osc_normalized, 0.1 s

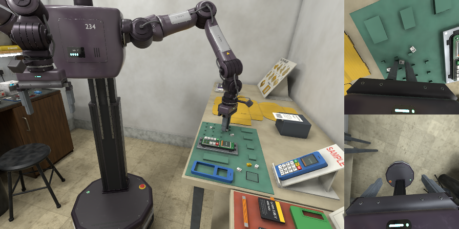R 370 -61 1058, 0 0 -100, 0 -100 0, 110. L 213 608 870, 0 0 -100, 66 -75 1, 20. Base. Camera 947 222 1276, -90 15 -40, 16 99 2

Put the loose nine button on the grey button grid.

[0.000, 0.000, 0.000, 0.000, 0.000, 0.000, -1.00, 0.000, 0.000, 0.000, 0.000, 0.000, 0.000, 0.84, 0.000, 0.000, 0.000]
